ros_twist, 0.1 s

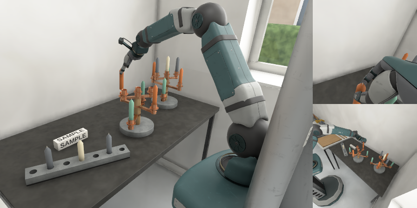R 766 -34 1053, 28 37 -88, 79 -61 0, 7, tips 15 31 124, 16 61 125, 7 45 62. Base. Camera -144 509 1342, 69 -60 -40, -63 -77 7

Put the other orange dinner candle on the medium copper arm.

twist: {linear: {x: 0.000, y: 0.000, z: 0.000}, angular: {x: 0.00, y: 0.00, z: 0.00}}
gripper: {position: 0.000}
thumb: {thumb_x: 0.000, thumb_y: 0.000, thumb_z: 0.000}
index: {index_x: 0.000, index_y: 0.000, index_z: 0.000}
middle: {middle_x: 0.000, middle_y: 0.000, middle_z: 0.000}
cmd_vel: {linear: {x: 0.000, y: 0.000}, angular: {z: 0.00}}
